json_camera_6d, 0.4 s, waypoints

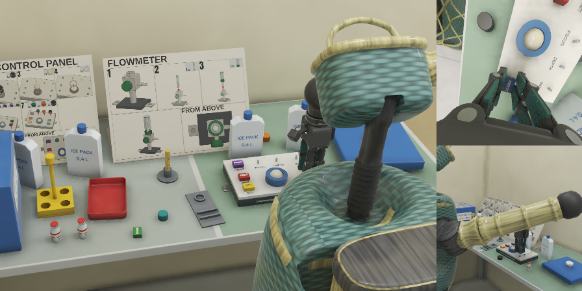R 248 58 1742, -5 82 57, -24 -56 79, 21. Camera 1109, 4 -82 -57
{"arm": {"position": [0.248, 0.058, 1.742], "rotation": [-0.969, 0.101, -0.224, -0.241, -0.563, 0.791], "gripper": 0.021}}

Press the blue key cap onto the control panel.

{"arm": {"position": [0.247, 0.064, 1.746], "rotation": [-0.970, 0.100, -0.223, -0.240, -0.562, 0.791], "gripper": 0.012}}
